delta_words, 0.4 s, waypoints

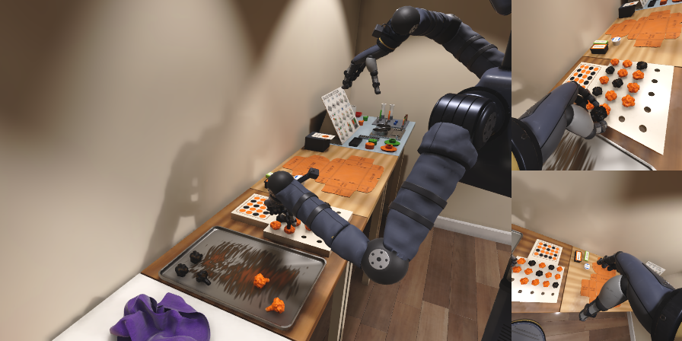R 330 197 1118, 0 100 0, -66 0 75, 96, tips 15 -12 123, 21 106 124, 4 106 125, -13 107 122, -28 104 102. L 111 573 955, 32 94 12, 32 1 -95, 20, tips 15 -23 124, 15 -70 125, 6 -45 63, -10 -42 56, -22 -41 51. Base. Camera 673, 0 40 92, 100 -1 0

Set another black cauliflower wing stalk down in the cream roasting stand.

R right 0 L right 46 down 25 away 5 tipaway 2 cw 3 tipright 5 close 15t501492498i501508498m500500501r500500500l500500500 B500500500
